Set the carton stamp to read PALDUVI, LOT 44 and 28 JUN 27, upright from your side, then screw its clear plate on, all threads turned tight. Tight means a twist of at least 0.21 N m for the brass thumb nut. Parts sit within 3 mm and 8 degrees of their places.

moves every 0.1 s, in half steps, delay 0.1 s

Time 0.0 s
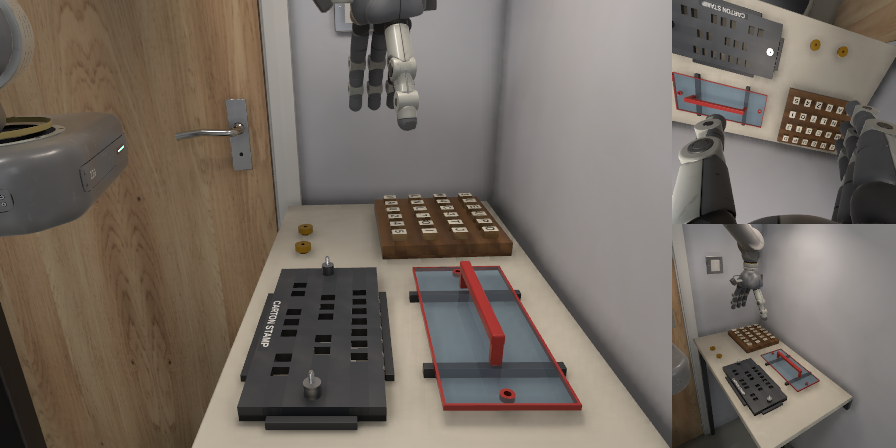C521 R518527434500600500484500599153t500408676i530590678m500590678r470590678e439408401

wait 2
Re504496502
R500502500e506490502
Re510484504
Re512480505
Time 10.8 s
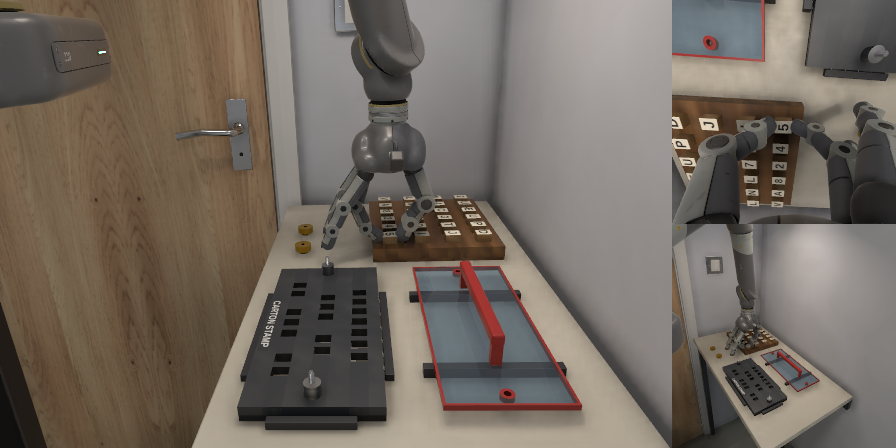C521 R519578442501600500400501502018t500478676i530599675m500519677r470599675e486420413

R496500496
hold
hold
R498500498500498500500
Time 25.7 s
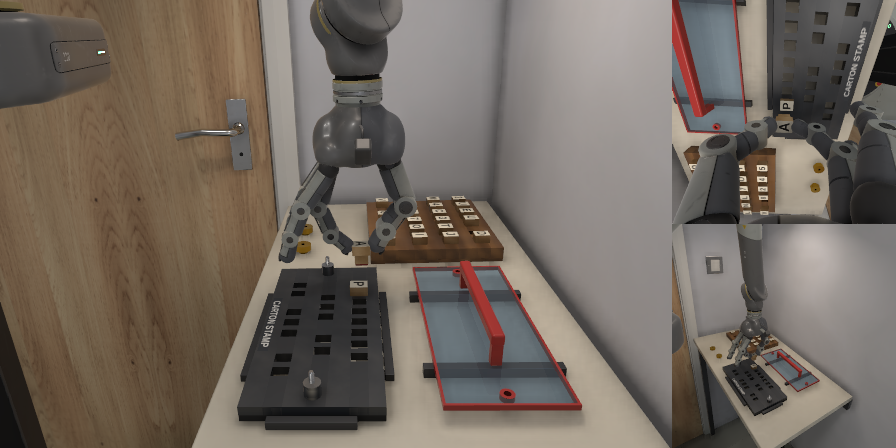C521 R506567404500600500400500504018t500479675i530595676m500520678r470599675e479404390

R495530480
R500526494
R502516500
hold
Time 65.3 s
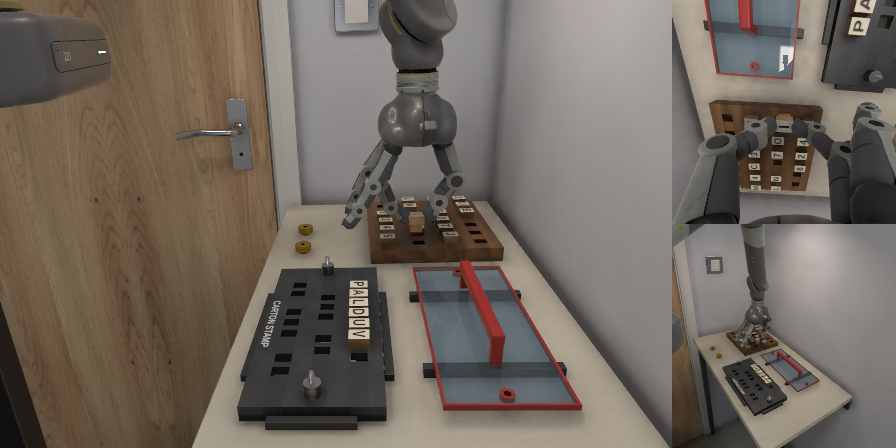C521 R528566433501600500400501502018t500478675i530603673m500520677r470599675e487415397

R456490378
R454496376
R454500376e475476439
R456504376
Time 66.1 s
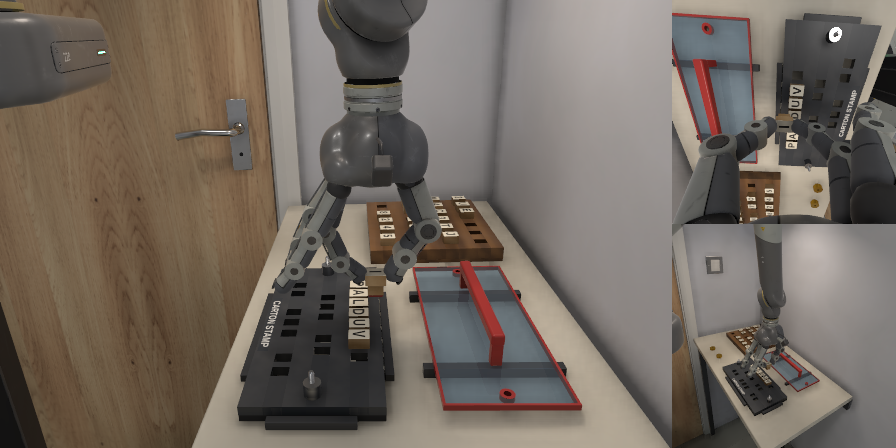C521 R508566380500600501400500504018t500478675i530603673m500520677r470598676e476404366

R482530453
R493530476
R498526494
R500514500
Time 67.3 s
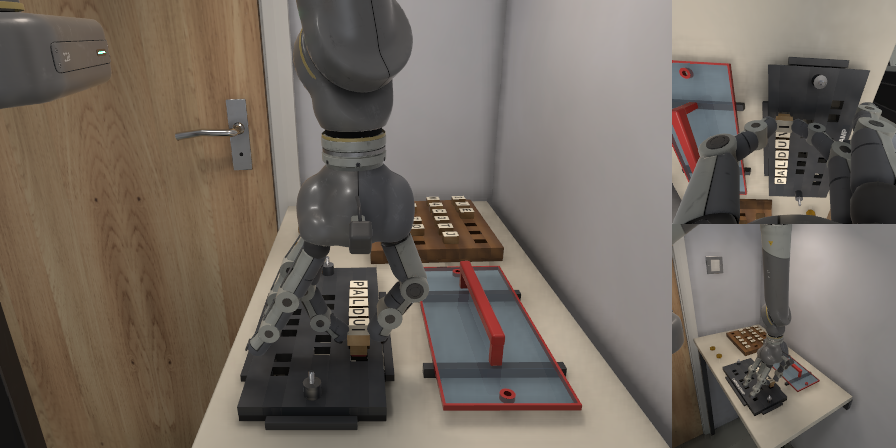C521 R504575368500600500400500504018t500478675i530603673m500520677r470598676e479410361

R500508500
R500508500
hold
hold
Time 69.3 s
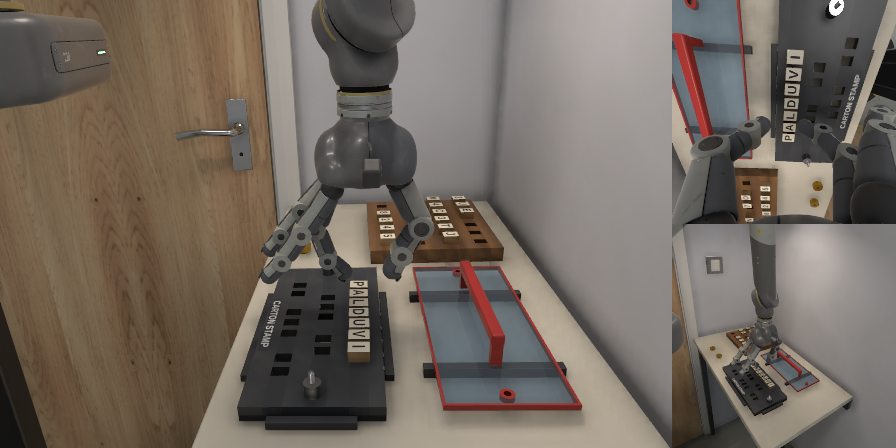C521 R508567393500600500400500504036t500469676i530615665m500529678r470622659e479405375

R522496631t500504500i500509492m500496500r500502498e510510581
R520500631500498500500t500503499i500507494m500495499r500499500e511516577
R520500631t500503500i500507494m500498500r500500499e511520575
R522500631t500504499m500494498r500501499e509524570
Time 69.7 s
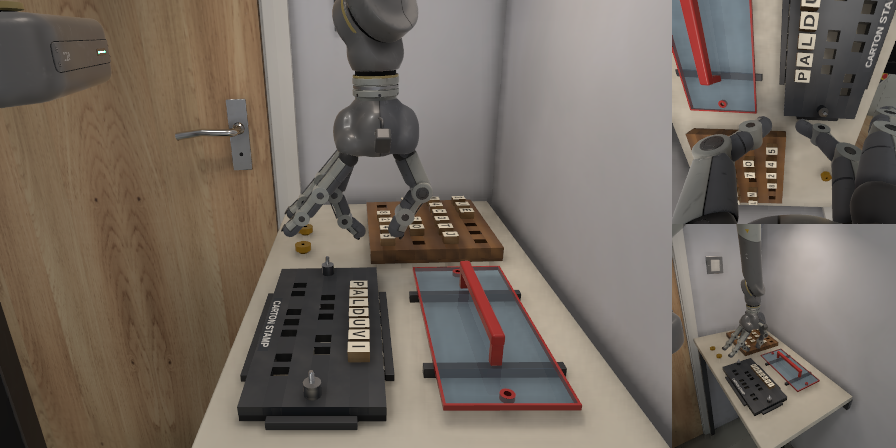C521 R513566423500600500400500503031t500472675i530620661m500525677r470621660e481407394

R522502629t500509498i500499500m500486496r500501500
R521508619t500502500i500502498m500497500r500505496
R517514607t500498501i500504496m500504502
R512520579i500505496
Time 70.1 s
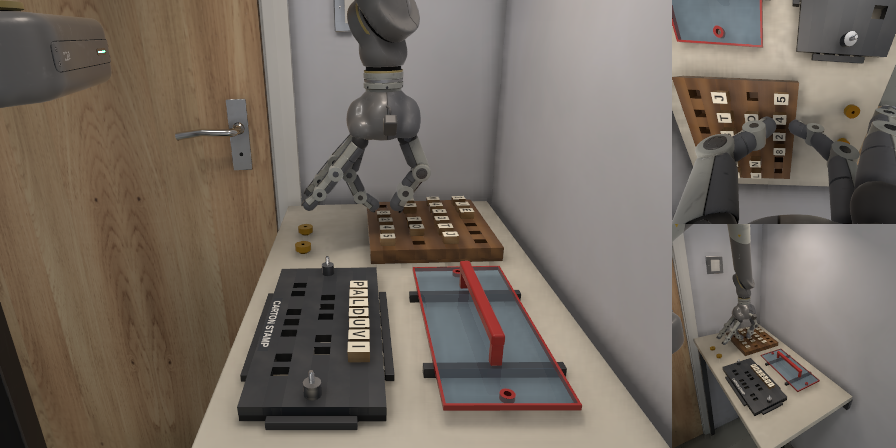C521 R518567451499600500400499503018t500477675i530619662m500518676r470622659e483414409

R508524550i500505496
R505522522i500504496
R502516504i500502498m500501500
Ri500502498
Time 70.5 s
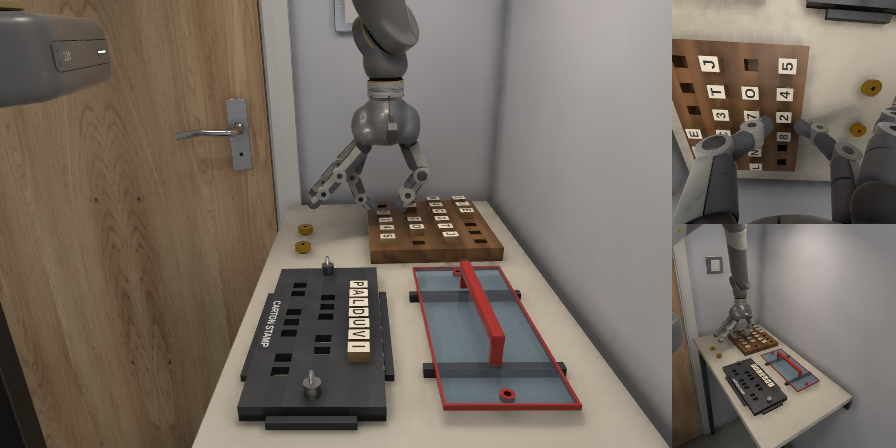C521 R519572460500600500400500503028t500473676i530623659m500524678r470624657e485421418

Ri500504496
hold
R500500500
R500502500
R500510500500498498500
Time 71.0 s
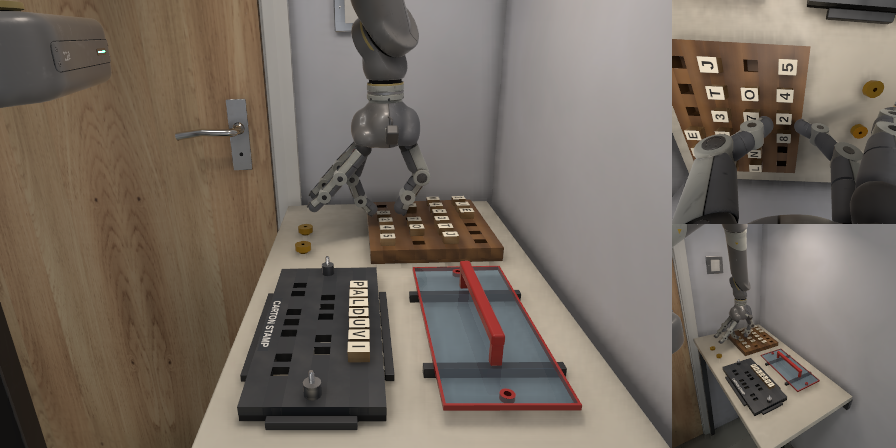C521 R519573460500600500400500503029t500473676i530622659m500525678r470624657e485421418

R500518500
R500520500
R500518500
R500514500
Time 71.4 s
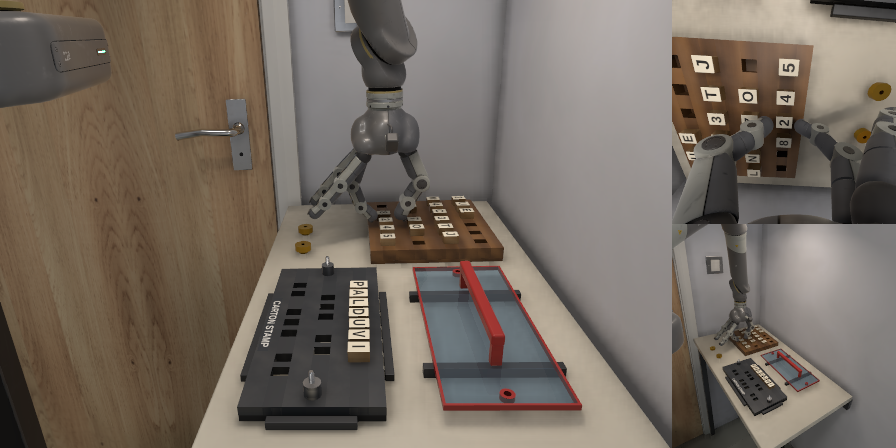C521 R519576460501600500400501502029t500473676i530622659m500525678r470624657e486423419

R500508500t500504500i500503498m500496500
R502504500t500504500
Rt500504500m500495500
Rt500504500m500495500
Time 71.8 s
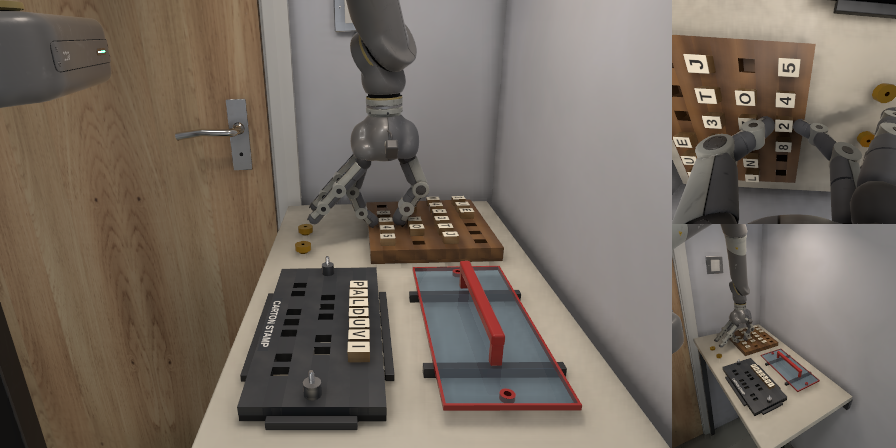C521 R519578460501600500400501502024t500476676i530623658m500522678r470624657e487425420

Rt500502500m500497499
Rt500507498i500495504m500488496r500497502
Rt500512495i500493506m500480492r500493506
Rt500514494i500493506m500477490r500493506
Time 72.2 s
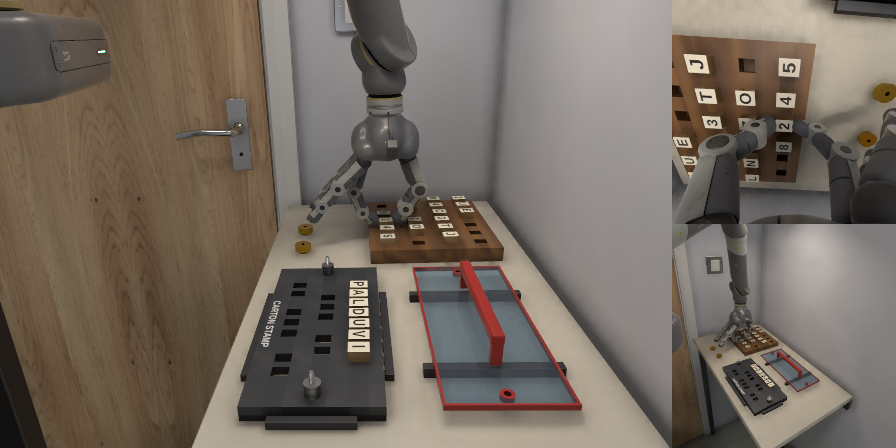C521 R519578460501600500400501502021t500477676i530624658m500521678r470624658e487425419

Rt500515494i500492506m500477490r500492506
Ri500492506m500477491r500492506
Ri500492506r500492506
R498492500i500492505r500492505
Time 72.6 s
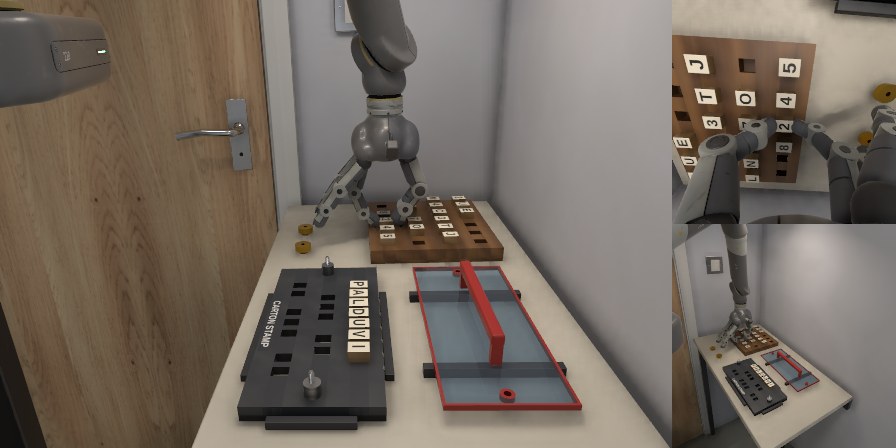C521 R519578460501600500400501502018t500478675i530614665m500520677r470614665e487425420

R498484500i500492505r500492505
R500472500i500492505r500493504
R498464498i500492505r500493504
R489460485
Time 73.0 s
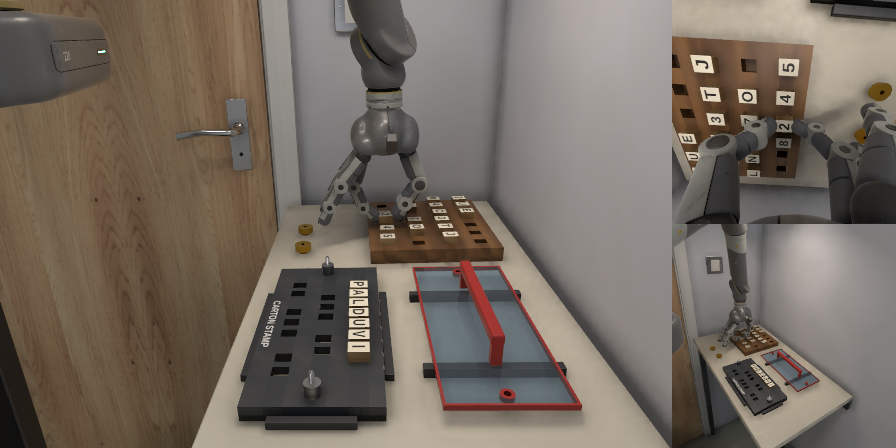C521 R519575460501600500400501502018t500478675i530605671m500520678r470605671e486422419

R477460469i500496502r500495502
R461466444
R446474421r500497501
R436482405500502502500i500498500r500496502
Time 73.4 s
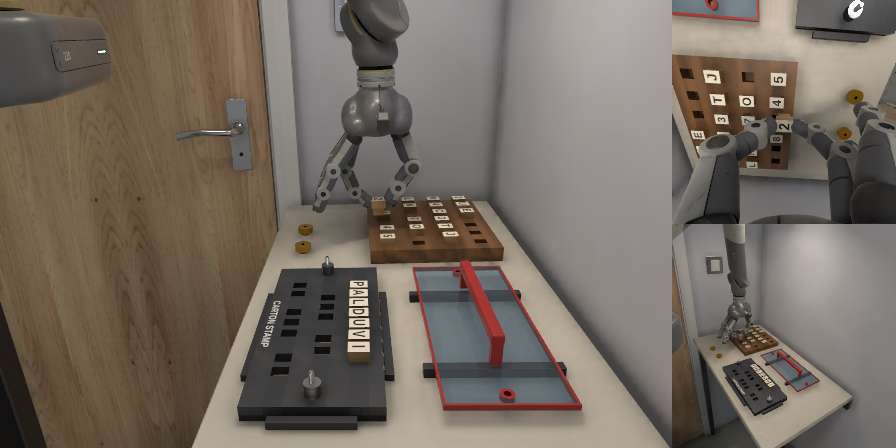C521 R514566453501600500400501502018t500478675i530599675m500520678r470598675e481413413

R431490399
R429500397i500497501
R431506399
R434514405498502502500
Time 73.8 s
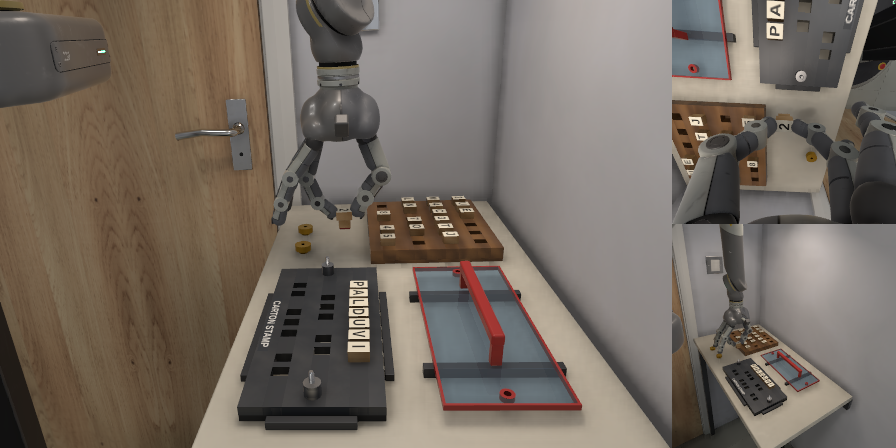C521 R499564431501600500400501503018t500478675i530596675m500520678r470595676e475403405

R440522415
R457528438
R474530461
R487532481
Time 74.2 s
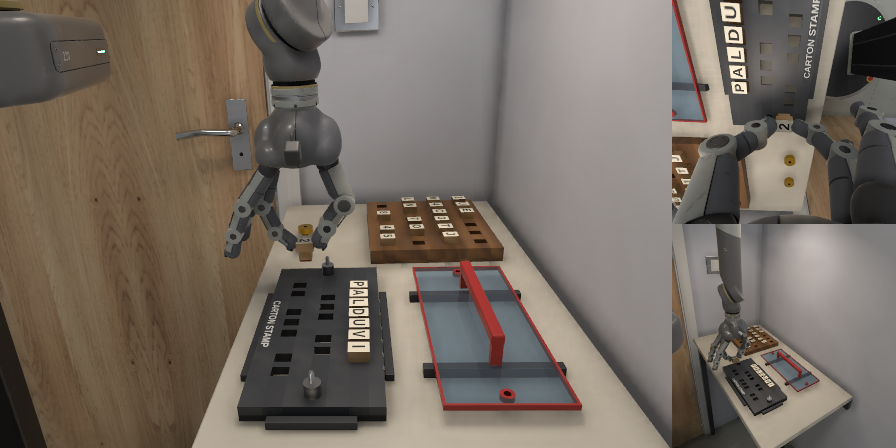C521 R486568413500600500400500504018t500478675i530595676m500520678r470595677e474402405

R496528494
R500516498
hold
hold
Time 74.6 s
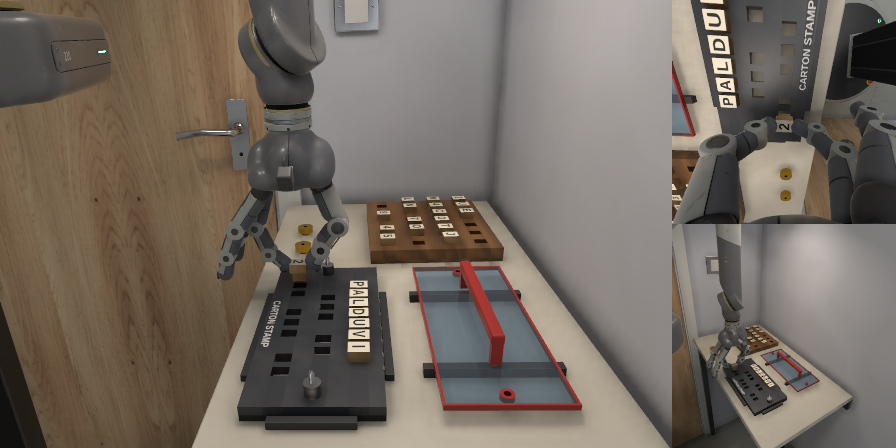C521 R485574411500600500400500504018t500478675i530595676m500520678r470595677e477406411

R500502500
R500506502
R500508500
R500510500
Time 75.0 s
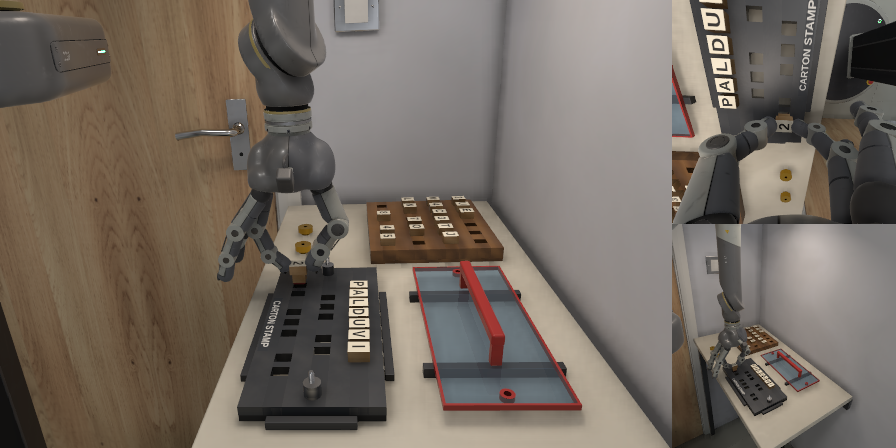C521 R485575411500600500400500504018t500478675i530595676m500520678r470595677e477407412

R500510500
R500508500
R500504500
hold
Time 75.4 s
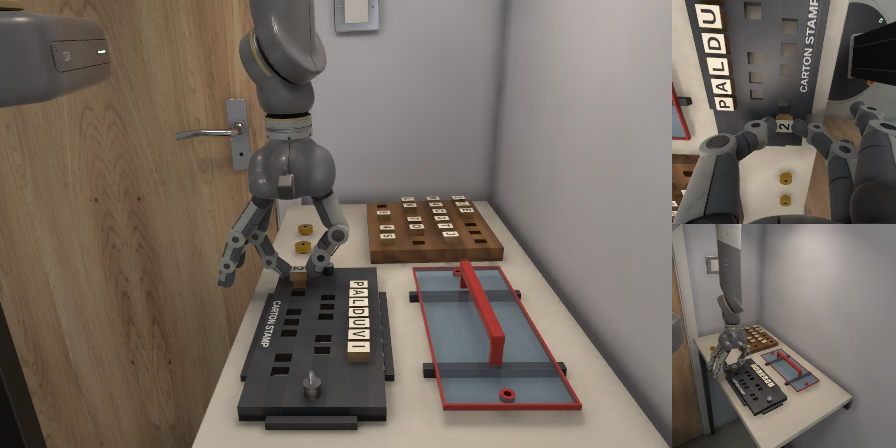C521 R485577411500600500400500504018t500478675i530595676m500520678r470595677e478409413

hold
R500506500
R500512500t500511496m500483493
R500512500t500504499m500494498
R500508500t500499500m500501500
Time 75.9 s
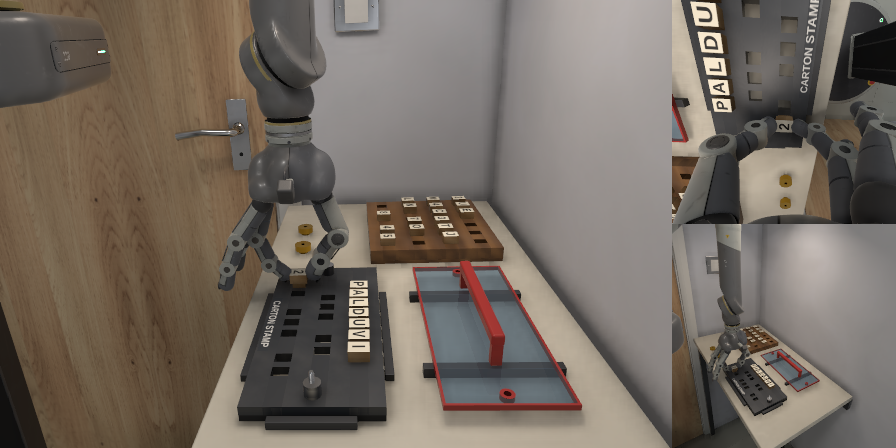C521 R485578411500600500400500504018t500478675i530595676m500520678r470595677e479411415

R500504500t500498500m500502500
R500500500t500497500m500502500
R500490500
R500478502t500496500m500503500
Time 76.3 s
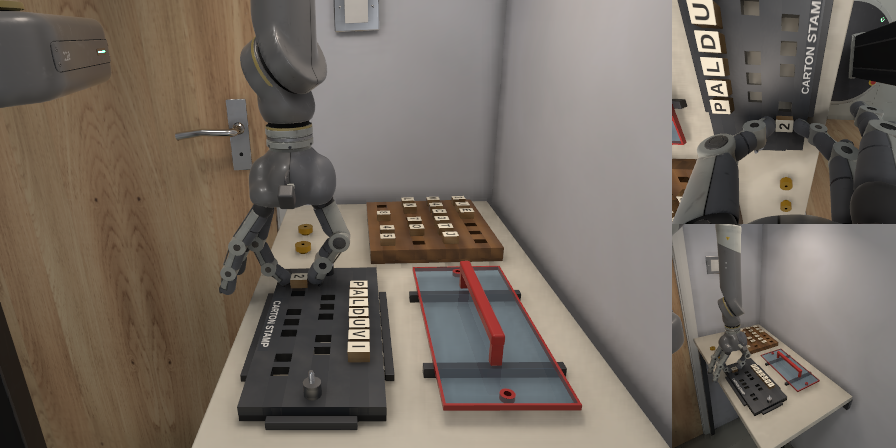C521 R485580411500600500400500504023t500476675i530595676m500523678r470595677e480412416

R507468512t500494500i500514492m500506500r500515492
R519462529i500517491r500519489
R532462553t500496500i500517490r500519489
R545466574i500515490r500516489e491482478
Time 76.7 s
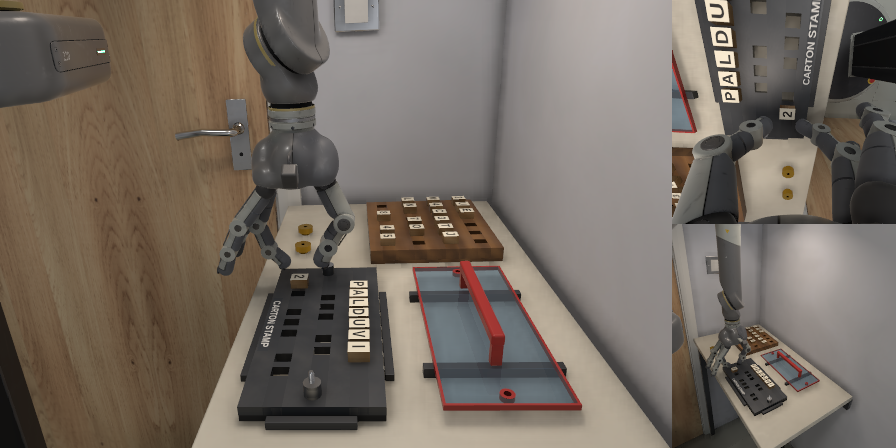C521 R487573414500600500400500504033t500471676i530605671m500527678r470605671e476406410

R554472591i500513490r500512491
R556480599502498500500i500510492r500508493
R558490599i500506495
R560498599t500503500m500496500
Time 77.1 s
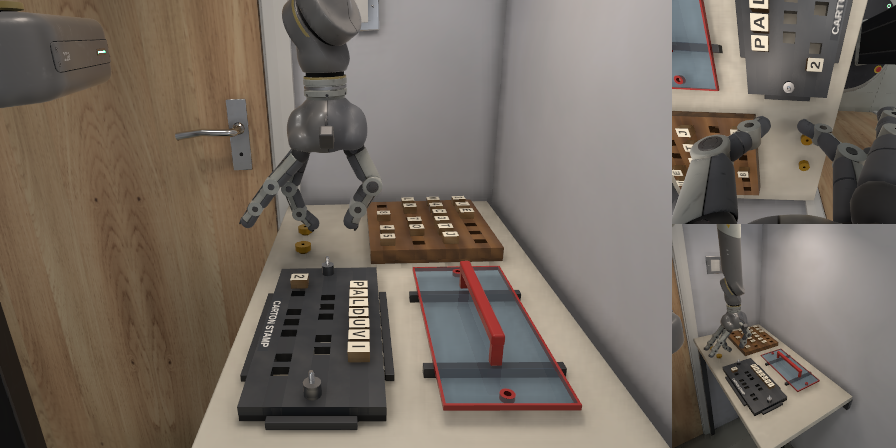C521 R499566436500600500400500503036t500469676i530622659m500529678r470622659e477406409

R559502601i500501500m500494499r500502498
R558502599i500501499m500497500r500503497
R554508591t500504499i500499501m500494498r500503498
R548514580500498498500t500510497i500496504m500486495r500499500
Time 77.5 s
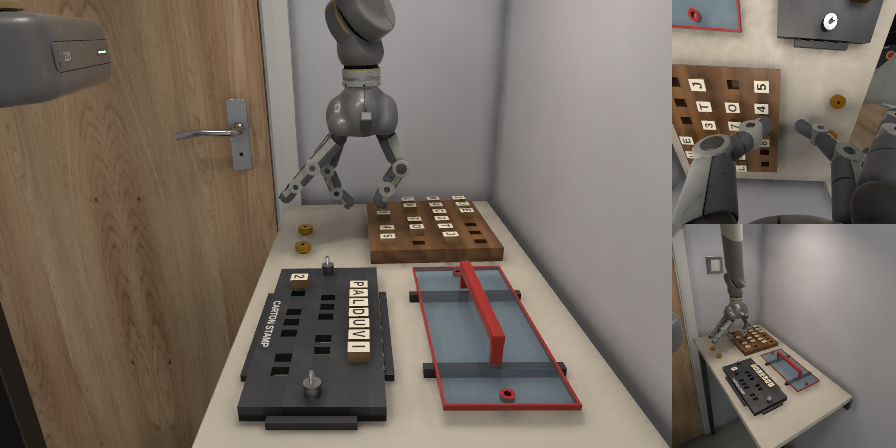C521 R511566455499600500400500503030t500472676i530625657m500525678r470621660e481413414

R535520560t500502500i500502498m500497500r500503497
R522524539t500498501m500505502r500503497
R511522517
R504516504
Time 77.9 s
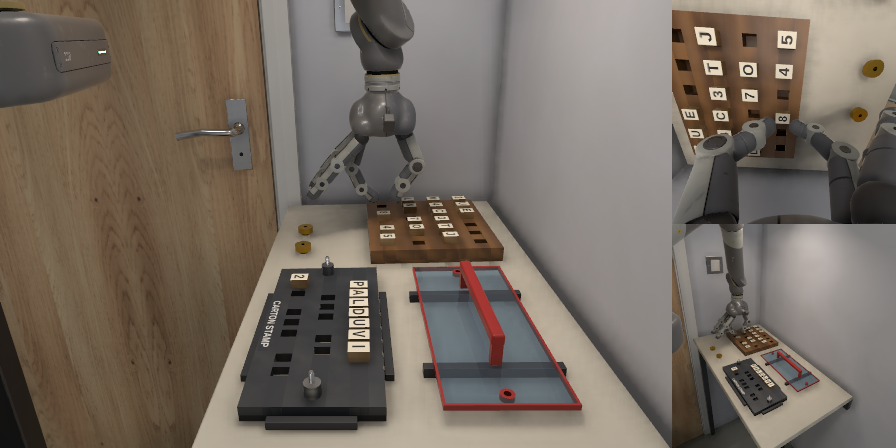C521 R519571469500600499400500502021t500476675i530623659m500519677r470623658e485422421

hold
hold
hold
R500500498
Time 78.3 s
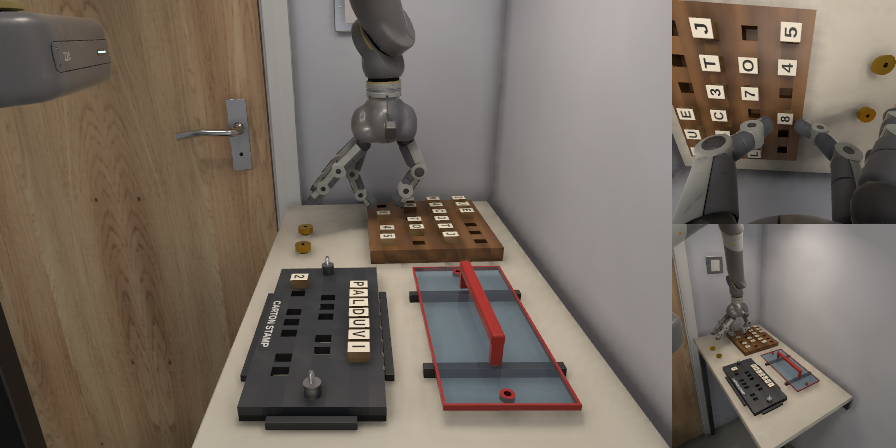C521 R520573470500600500400500502029t500473676i530624657m500525678r470625657e485424422

hold
R500500498
hold
hold
hold
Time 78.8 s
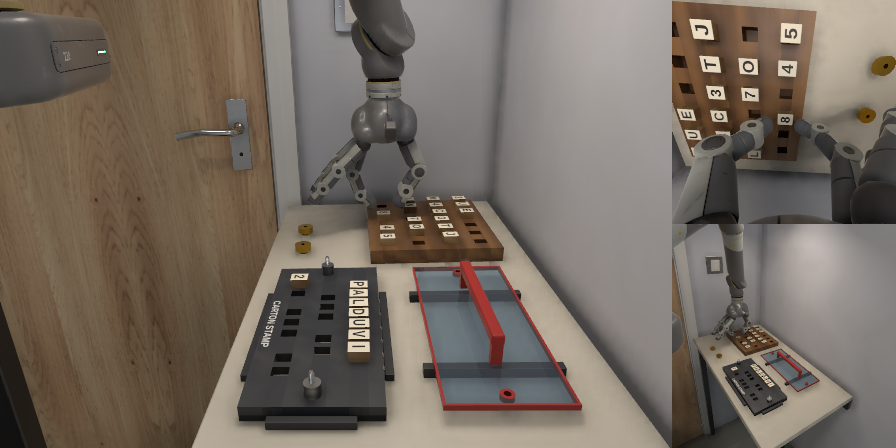C521 R520573469500600500400500502029t500473676i530625657m500525678r470625657e485424422

R500510500
R498518500
R498520500
R500518500
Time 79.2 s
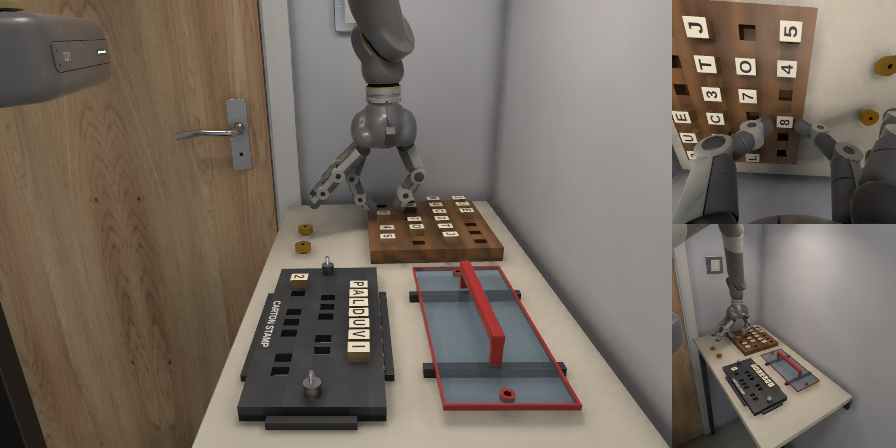C521 R519575469500600500400500502029t500473676i530625657m500525678r470625657e486426423

R500514498
R500510498t500504500m500496500
hold
Rt500505500m500495500
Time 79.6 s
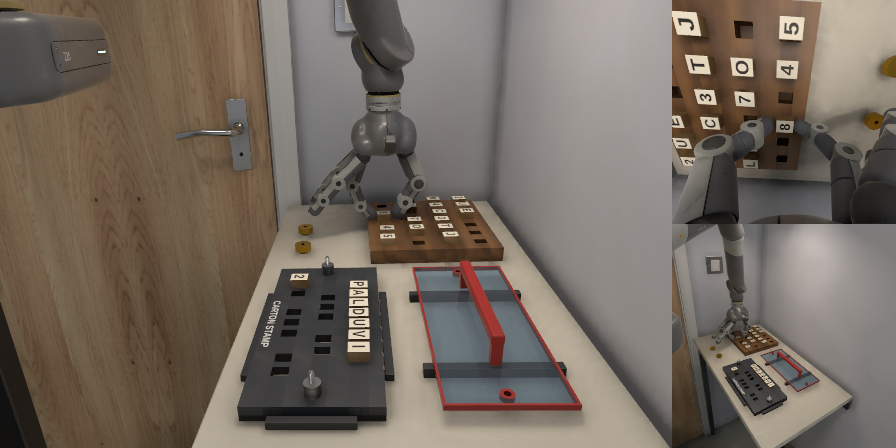C521 R520578469500600500400500502026t500474676i530625657m500523678r470625657e487428423

Rt500504500m500495500
Rt500501500m500499500
Rt500505498i500497503m500491497r500497503
Rt500511496i500493506m500482493r500493506
Rt500515494m500477490r500493506
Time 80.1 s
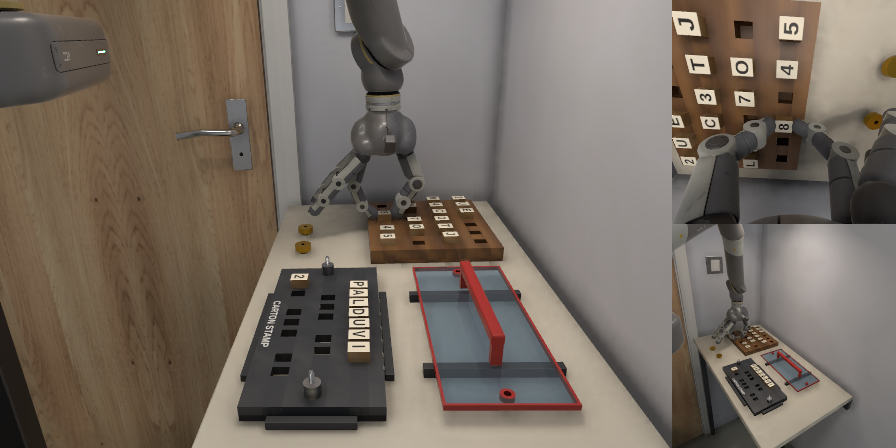C521 R519578469500600500400500502020t500477676i530624658m500520678r470624658e487428423

Ri500492506r500492506
Rt500515495i500492506m500478491r500492506
Ri500492506r500492506
R500494500i500492505r500492505
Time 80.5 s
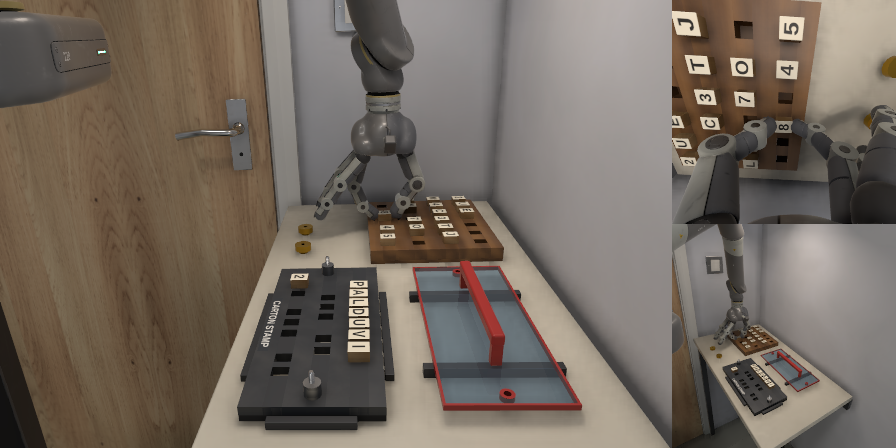C521 R519578469500600500400500502018t500478675i530614666m500519677r470614666e487428424

R500484500i500492505r500492505
R500472500i500492505r500492505
R498464498i500492505r500492505e486470495
R491460486i500493504r500492505
